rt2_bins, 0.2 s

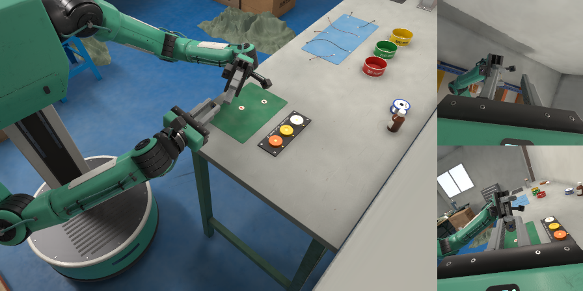R 505 358 1003, -13 99 2, 97 14 -22, 19. L 501 430 1002, 53 -83 16, 16 29 94, 40. Camera 970 -21 1579, -48 41 -78, 68 74 -3

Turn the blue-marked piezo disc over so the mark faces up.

0 120 127 107 101 118 129 214 123 148 119 154 127 122 162
